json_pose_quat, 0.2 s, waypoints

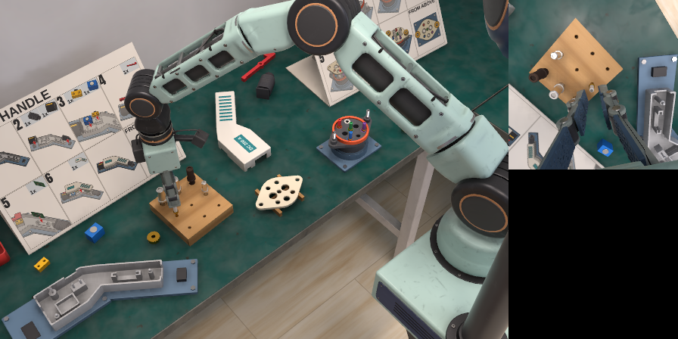R 546 290 111, -1 -1 -100, -91 41 0, 21. Base. Camera -213 609 1116, 53 -37 -76, -62 -79 -4
{"arm": {"position": [0.546, 0.290, 0.111], "rotation": [0.006, 0.543, -0.840, 0.002], "gripper": 0.021}, "base": [0.000, 0.000, 0.000]}

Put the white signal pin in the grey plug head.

{"arm": {"position": [0.547, 0.292, 0.108], "rotation": [0.002, 0.543, -0.840, 0.001]}}
